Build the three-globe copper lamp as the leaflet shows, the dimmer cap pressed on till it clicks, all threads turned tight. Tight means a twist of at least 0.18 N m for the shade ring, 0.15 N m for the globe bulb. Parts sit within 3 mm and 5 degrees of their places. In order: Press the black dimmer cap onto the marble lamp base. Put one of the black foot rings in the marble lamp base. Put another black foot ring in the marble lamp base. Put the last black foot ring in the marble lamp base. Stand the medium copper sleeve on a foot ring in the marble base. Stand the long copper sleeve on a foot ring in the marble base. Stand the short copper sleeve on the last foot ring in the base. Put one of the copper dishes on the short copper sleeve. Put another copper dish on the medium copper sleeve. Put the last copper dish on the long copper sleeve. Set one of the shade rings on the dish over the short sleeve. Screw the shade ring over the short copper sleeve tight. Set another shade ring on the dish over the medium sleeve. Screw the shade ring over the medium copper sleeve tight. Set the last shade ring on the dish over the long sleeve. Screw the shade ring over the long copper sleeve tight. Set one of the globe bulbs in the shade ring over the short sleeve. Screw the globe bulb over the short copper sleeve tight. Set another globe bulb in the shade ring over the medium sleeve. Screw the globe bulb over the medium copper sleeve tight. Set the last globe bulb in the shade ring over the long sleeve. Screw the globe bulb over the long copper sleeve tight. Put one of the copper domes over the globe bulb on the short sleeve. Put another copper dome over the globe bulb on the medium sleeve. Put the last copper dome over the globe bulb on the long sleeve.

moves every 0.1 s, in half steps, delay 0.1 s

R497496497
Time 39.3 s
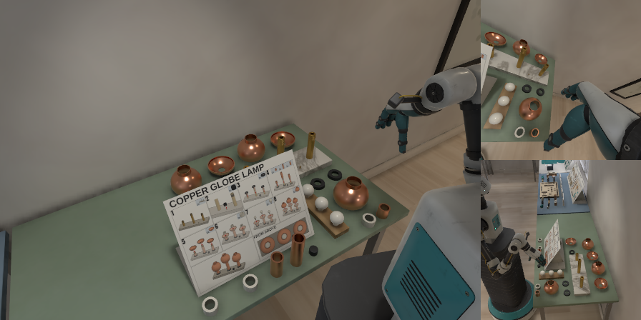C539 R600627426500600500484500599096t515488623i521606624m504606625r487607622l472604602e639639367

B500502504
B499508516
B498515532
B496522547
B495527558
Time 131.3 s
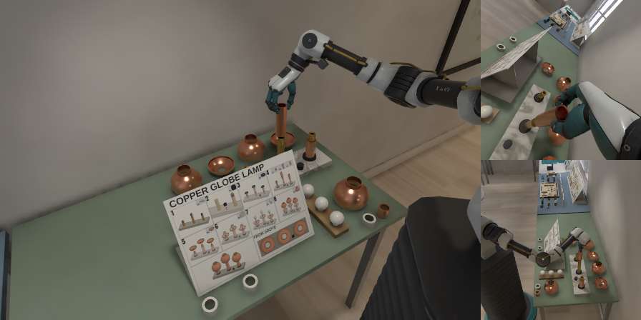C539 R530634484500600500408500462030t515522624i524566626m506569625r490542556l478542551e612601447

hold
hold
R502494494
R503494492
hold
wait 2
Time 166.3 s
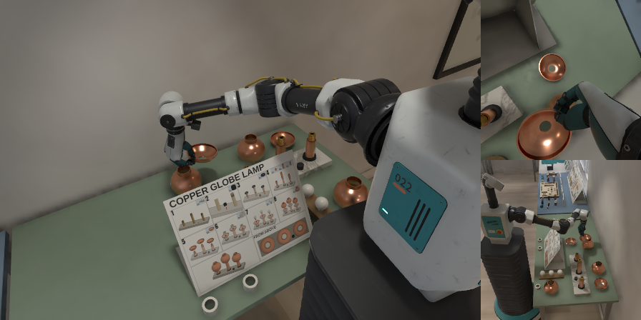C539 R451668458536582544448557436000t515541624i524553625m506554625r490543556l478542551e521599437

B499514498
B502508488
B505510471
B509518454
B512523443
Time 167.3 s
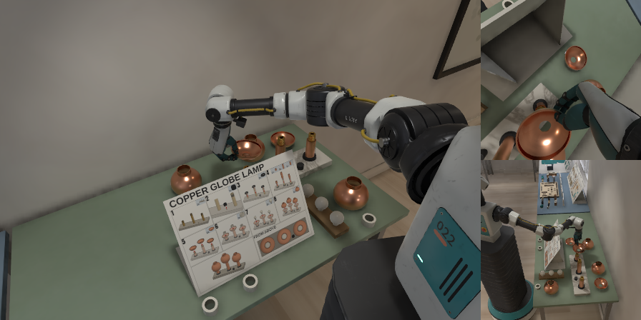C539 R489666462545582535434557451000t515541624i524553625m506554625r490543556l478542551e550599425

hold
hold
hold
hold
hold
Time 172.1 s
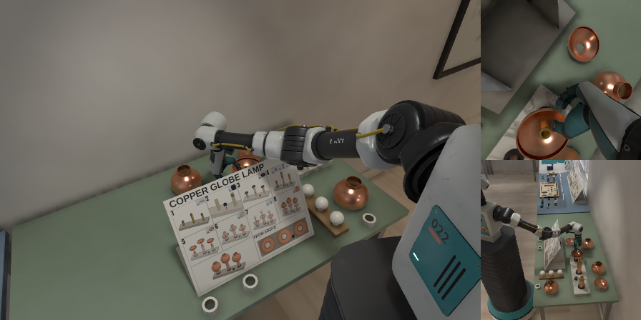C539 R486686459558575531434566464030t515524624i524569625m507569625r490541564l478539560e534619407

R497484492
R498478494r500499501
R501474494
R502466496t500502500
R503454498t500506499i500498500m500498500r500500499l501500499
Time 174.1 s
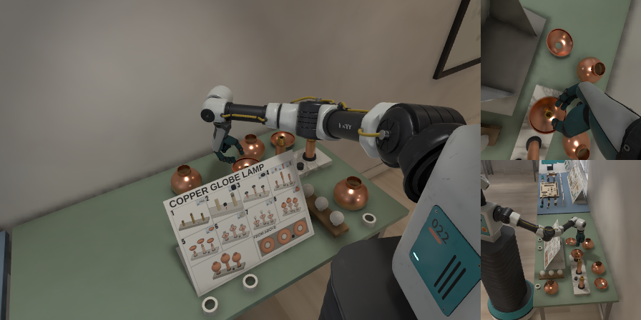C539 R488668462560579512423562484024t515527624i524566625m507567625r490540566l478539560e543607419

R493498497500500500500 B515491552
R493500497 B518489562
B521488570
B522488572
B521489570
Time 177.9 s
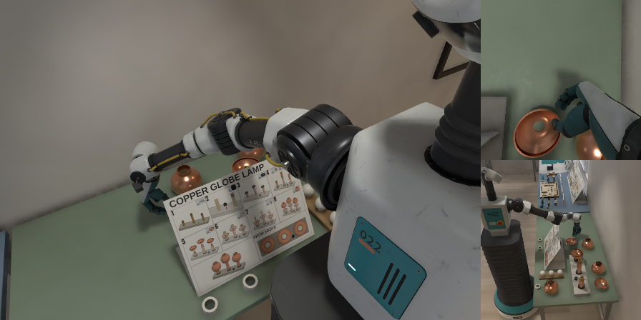C539 R427697429556583497417556505024t515527624i524566625m507567625r490540566l478539560e490607410

R511514492
R515528493
R517534495
R517534495
R513524495
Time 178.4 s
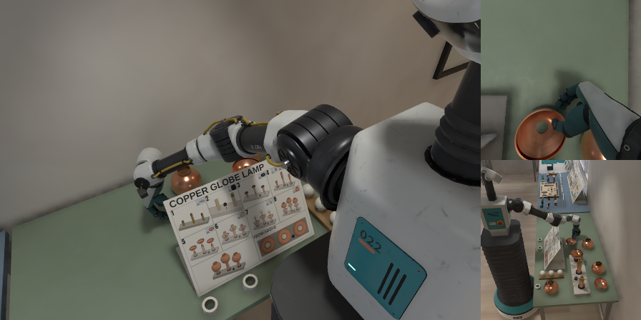C539 R430703428556583496418556505024t515527624i524566625m507567625r490540566l478539560e491611408

R509512496
hold
hold
Rt500504500i500496500m500495500
hold
R502496500t500504500i500496500m500495500
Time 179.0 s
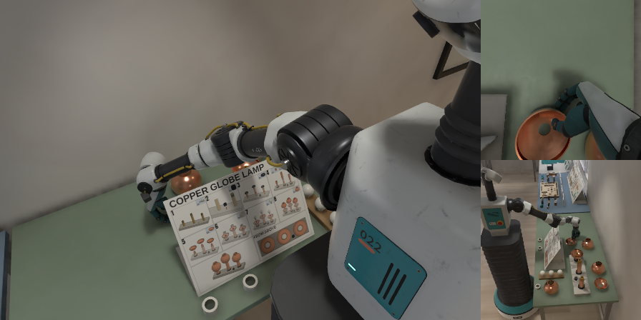C539 R431706428556583497417556505023t515528624i524565625m507565625r490540566l478539560e492614407

Rt500504500i500495500m500495500
Rm500495500
Rt499504500i500495500m500495500
Rt499504500i500495500m500495500
Rt500504500i500495500m500495500
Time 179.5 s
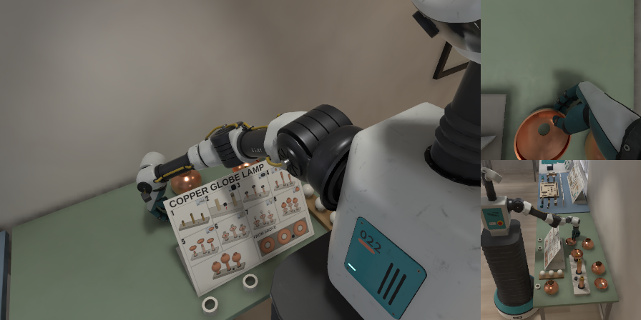C539 R431706428556583497417556505009t515534624i524558625m507557625r490540566l478539560e491614406

Rt500504500i500495500m500495500
Rt500504500i500495500m499500500
Rt500504500i500497500m500501500
Rt500503499i499498499m500497499r500500499l500500499
Rt501507497i498496498m500494498r500500498l501500498
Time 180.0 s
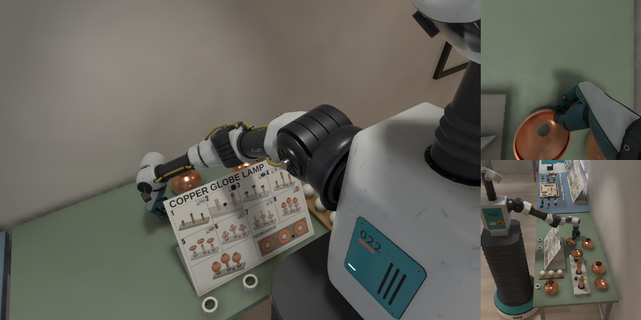C539 R431706428556583497417556505000t515538625i524552626m506554626r490540566l478539560e492614406

R503496495t501512495i498494497m499493497r500500497l501500497
Rr500500497
Rr500500497l501500497
Rr500500497
Ri499494498r500500497l500500498
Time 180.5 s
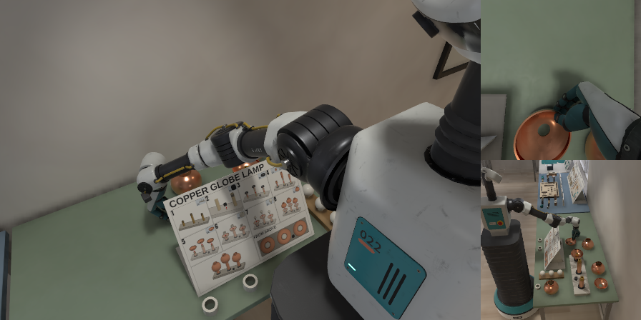C539 R431707428556583497417556505000t515539624i523552625m506552625r490540562l479539556e492614406

Rr500500497l500500498
hold
Rm500494497r500501497l500501498
hold
R502488498
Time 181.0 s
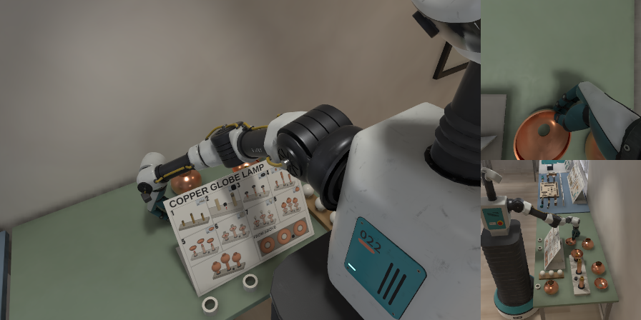C539 R431707428556583497417556505000t515539624i524551625m506551625r490540558l479540553e492614406

R502478498r499501499l500501499
R499468496
R495462493500502498500
R479448486r500502499l500501499
R463432478
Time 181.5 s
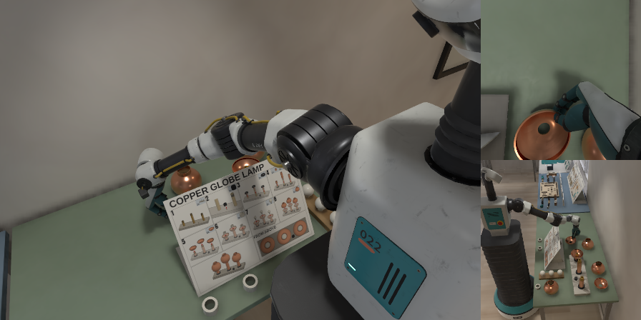C539 R430701428557582496418557505000t515539624i524551625m506551625r490541557l478541552e492610409

R449412469
R437394459500502500500
R434384451
R435380447
R441380444500498500500
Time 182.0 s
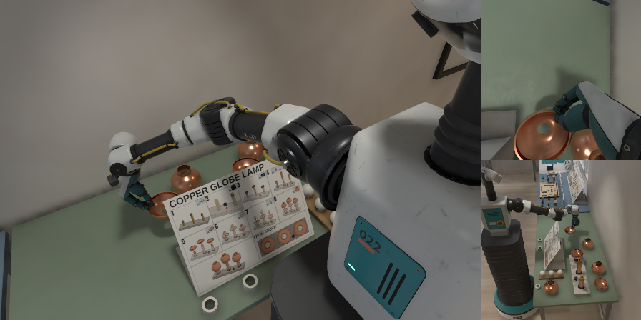C539 R416679419556583496418556506000t515539624i524551625m506551625r490543556l478542551e486600411

R442380440
R452390440500496500500
R461402442500496498500
R473424454
R484448466500498498500
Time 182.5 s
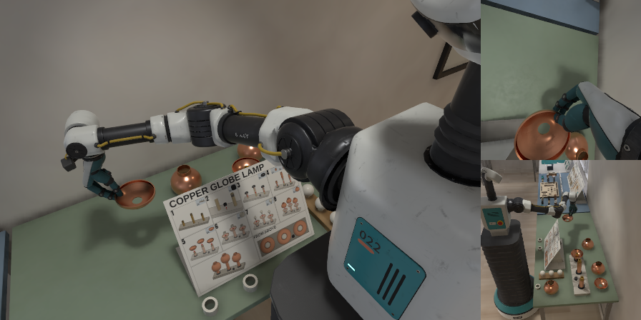C539 R403653406556583497418556504000t515539624i524551625m506551625r490543556l478542551e478598406

R494470481
hold
hold
hold
hold
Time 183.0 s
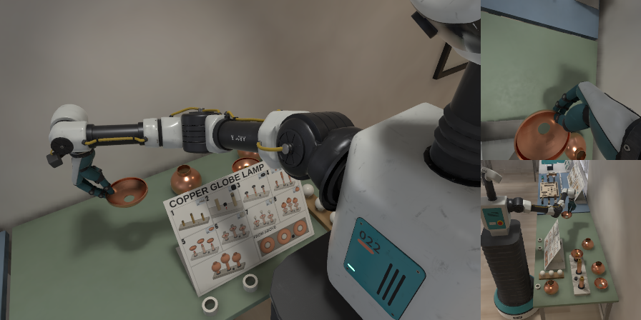C539 R401648403557582497418557503000t515539624i524551625m506551625r490543556l478542551e474600402

hold
R506498499
hold
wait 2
B499500499
B493499493
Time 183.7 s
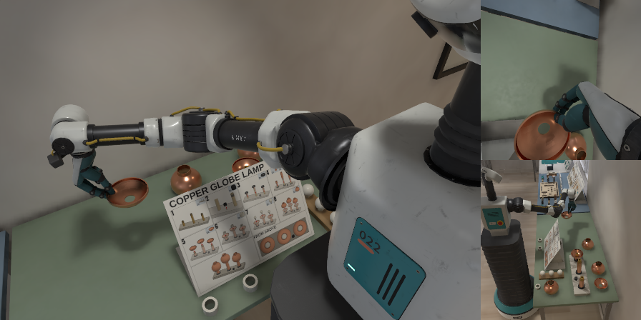C539 R401649403557582497418557503000t515539624i524551625m506551625r490543556l478542551e474600402

B480498481
B466497468
B454497457
B445497449
B442497446
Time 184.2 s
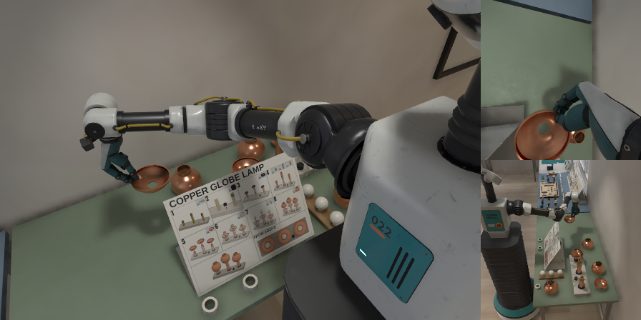C539 R419649422557582493419557510000t515539624i524551625m506551625r490543556l478542551e494599417

B442497446
B448497450
B456497457
B469498470
B482498483
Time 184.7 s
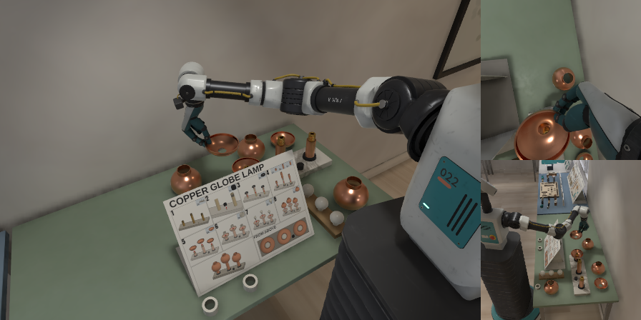C539 R469648460554583482421556525000t515539624i524551625m506551625r490543556l478542551e538600439

B493498492
B493497492
B485494485
B476490476
R523492508501500502500 B468487469
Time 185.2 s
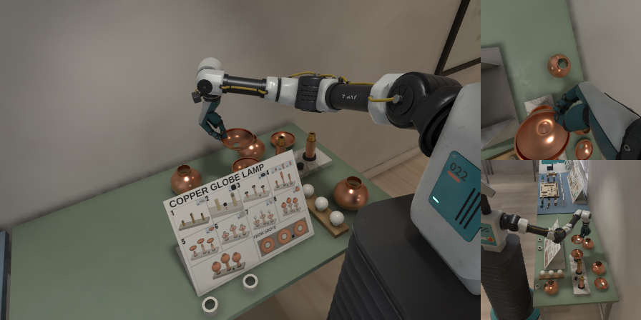C539 R479649468554582480424557529000t515539624i524551625m506551625r490543556l478542551e551601445

B462485463
R511494498 B458484459
B456484457
B457484457
B459484459
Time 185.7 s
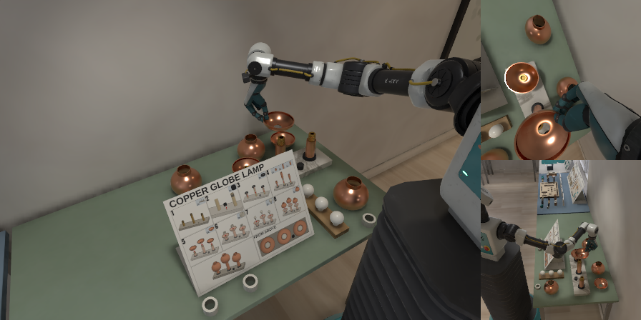C539 R520649495550582473428557540000t515539624i524551625m506551625r490543556l478542551e585600462

B464486464
B469488469
B476490475
B484493484
B493497493
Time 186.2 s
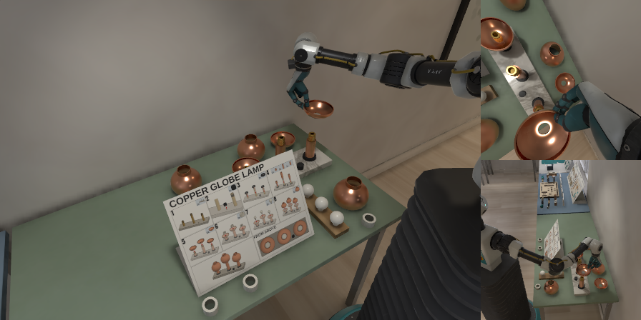C539 R558648513546583467433556548000t515539624i524551625m506551625r490543556l478542551e618600472

Rt502511496i498494497
hold
hold
hold
hold
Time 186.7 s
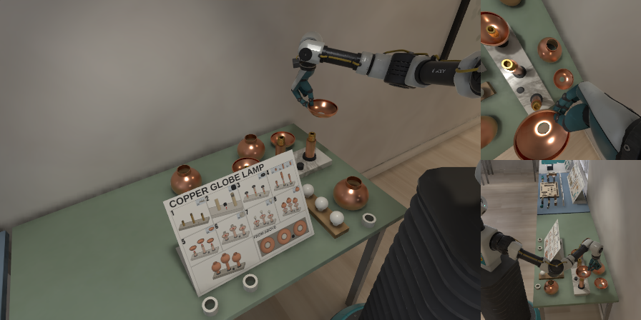C539 R560649514546582466434557549000t515539624i524551625m506551625r490543556l478542551e621600473

hold
hold
hold
hold
R501494496
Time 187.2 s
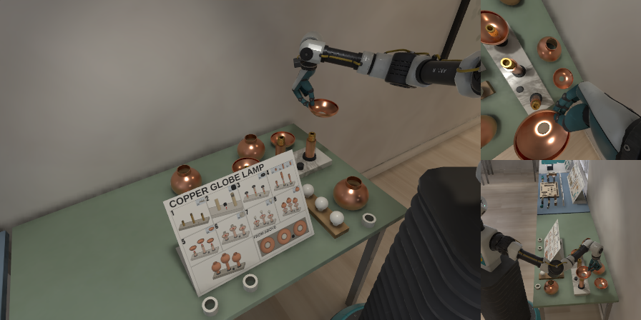C539 R561649515545582466434557549000t515539624i524551625m506551625r490543556l478542551e622600473

Re496508501
Re499514504
Re500520506
Re499520507
R503492497e497518506
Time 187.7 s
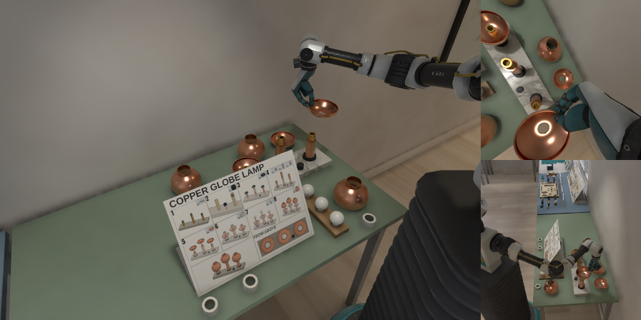C539 R561649515545582466434557549000t515539624i524551625m506551625r490543556l478542551e622602474

Re497516503
R501494496
hold
hold
R504498496
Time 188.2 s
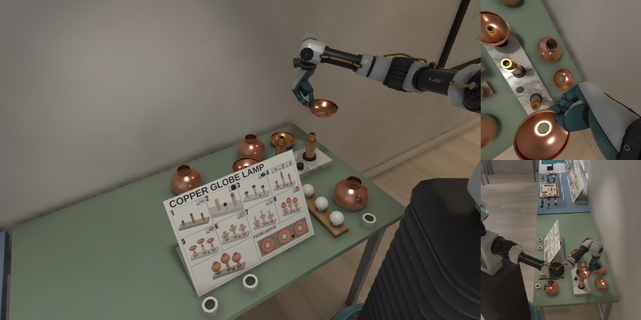C539 R561648515545582466434557549000t515539624i524551625m506551625r490543556l478542551e622604475

hold
hold
R497504494
R490514490
R476532482500502500500
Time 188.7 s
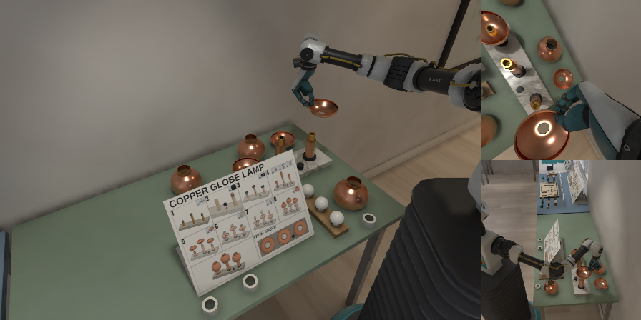C539 R561649515545582466434557549000t515539624i524551625m506551625r490543556l478542551e622605475

R466548477
R463558477500502500500
R470556482
R483544489
R496528493
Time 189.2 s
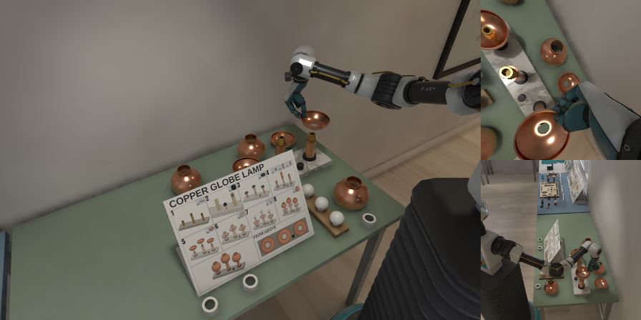C539 R553661511545582465435557550000t515539624i524551625m506551625r490543556l478542551e612616468

R503514497
hold
hold
hold
hold
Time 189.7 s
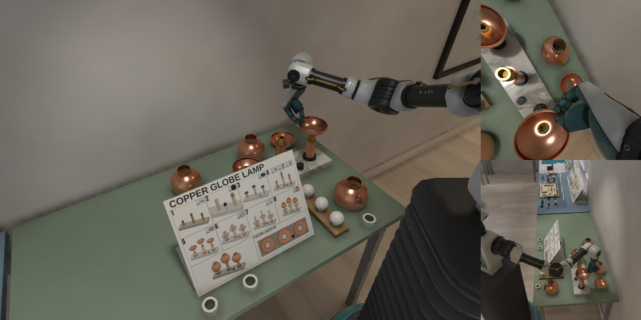C539 R553665511545582466435557550000t515539624i524551625m506551625r490543556l478542551e611618466

hold
R503494497
hold
R503494497
Rt501511496i499495498
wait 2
R501508501496502493500
R499520504490502487500
R497524497492500489500
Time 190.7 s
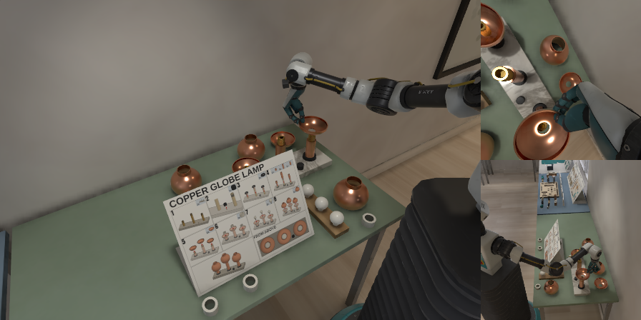C539 R553666512547581464436559550000t515539624i524552625m506551625r490543556l478542551e609619466

R500520494
R507516493500498497500
R511516492
R509516492
R504518493
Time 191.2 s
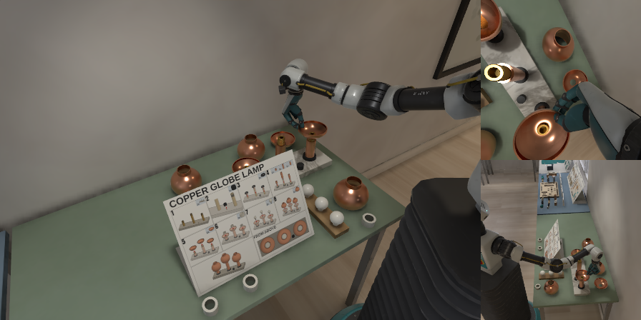C539 R553672511550578462439563547000t515539624i524552625m506551625r490543556l478542551e601619462

R501516496
R501514496
R503506497
hold
hold
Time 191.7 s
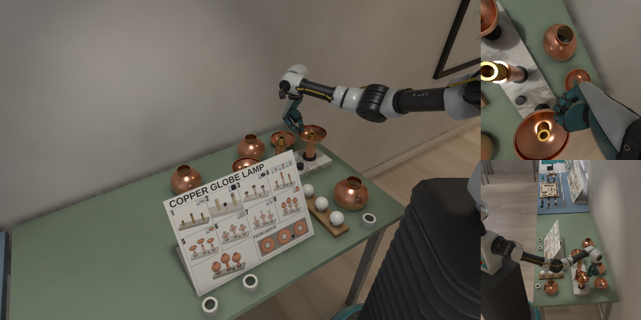C539 R553676511550578462439563547000t515539624i524552625m506551625r490543556l478542551e600621461

hold
hold
R501496496t500508498i499496499m499495498
Rt500503499i499499499m500498499
Rt500499500i500501500m500501500
Rt500497500i500503500m500503500
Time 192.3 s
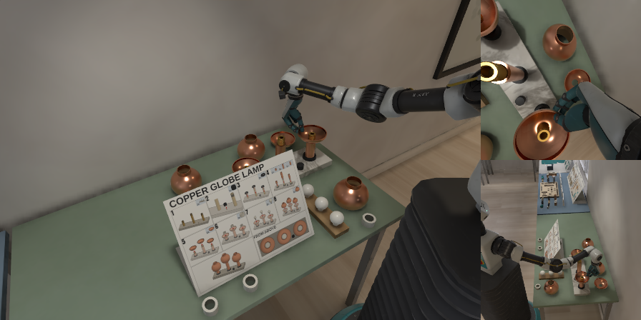C539 R553676511550578462439563548000t515538624i524552625m506552625r490543556l478542551e600621461

Rt500495500i500505500m500505500
Rt500485500i500516500m500518500r500498503l500498504
Rt500489500m500515500r500497504l500499503
Rr500499505l501498506
Rr500499503l501500503
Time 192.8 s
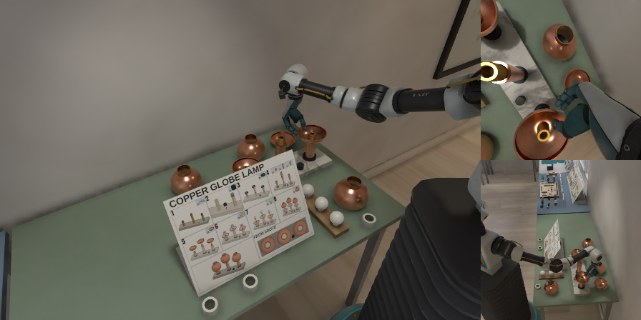C539 R553676511550578462439563547028t515525624i524568625m506568625r490541559l478540554e600621461

Rl500500503
R503494497501500501500r500500502l500500502
Rr500500502
R501494499r500500502
R499492499r500500502l501500501
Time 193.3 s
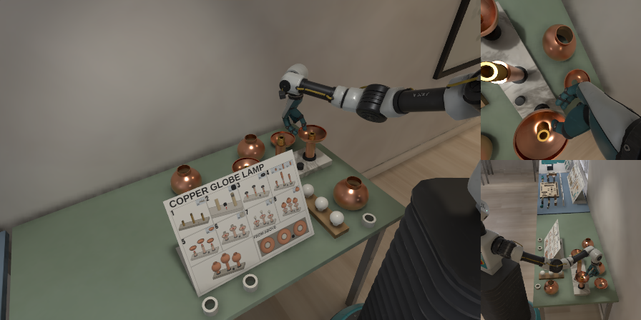C539 R553676511550578462438563548030t515524624i524569625m506569625r490540563l478540558e600621461

R497488500r500500502
R497484500r500500502
R497482500l500499501
R500474497
R501466496t500503500i499497500m500497500
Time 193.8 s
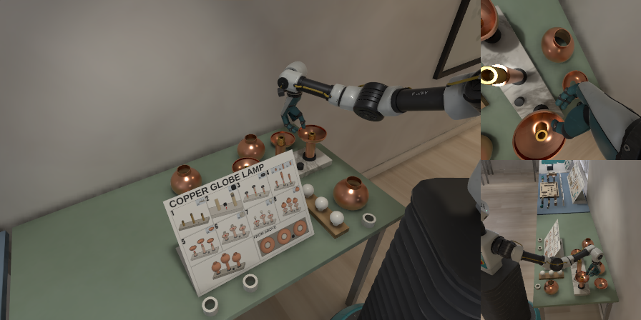C539 R552674512550578462438563548030t515524624i524569625m506569625r490540566l479539560e598619460

R503454497500502500500i499498500m500498500l500500499
R504448499500506500500i500498500m500498500l501500500
R504456504500518500500t500503500i500498500m500498500l500500499
R504474510500532500500t500499500i500501500m500499500l500501500
R504488518500552503500t500503499i500498499m500498499r500500499
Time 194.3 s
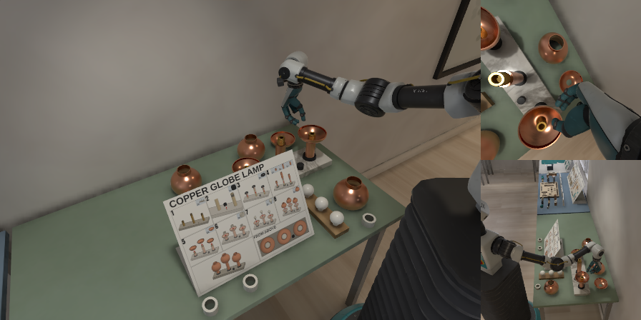C539 R552665513547578458442563552023t515528624i524566625m506566625r490540566l479539559e599617463

R506498523501566501500t500499500i500500501m500501500r500500501l500500501
R507504527501578501500i500500501m500501500r500500501
R507510524501580501500r500500501
R508514525504582501500
R508518523503582500500r500500499
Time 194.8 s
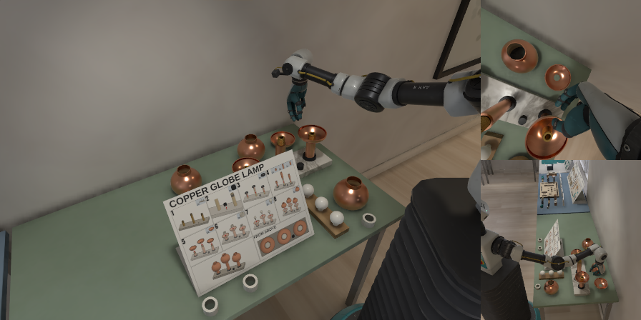C539 R551666519514579440481562576024t515527624i524567626m506567625r490540567l478539560e599613464

R508520520503584500500
R508522517503582500500
R510522513503576500500
R508518511503564500500
R507512507501546499500
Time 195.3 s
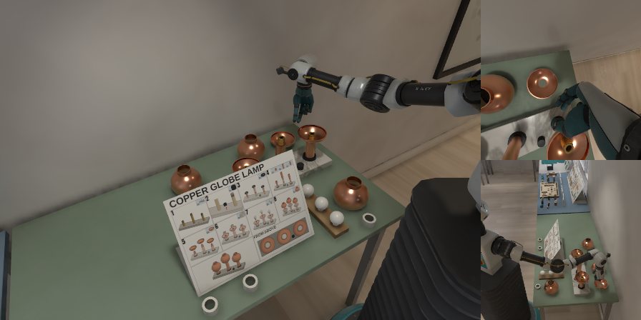C539 R551672525475580445533560573024t515527624i524567626m506567625r490540566l478539560e604615466

R504506501500530500500
hold
hold
hold
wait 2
R504496493
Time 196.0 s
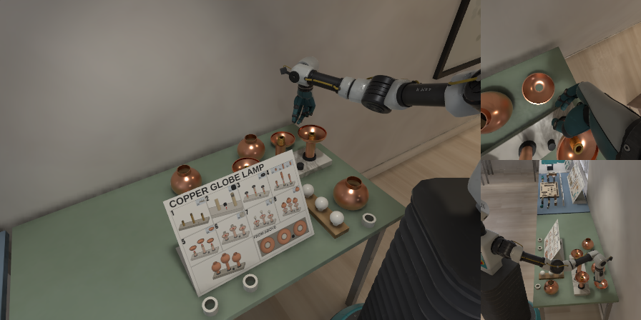C539 R551674526465580451546560566024t515527624i524567626m506567625r490540566l478539560e605616466

hold
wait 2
R503494494
hold
Re503506503
R504494496e504512504
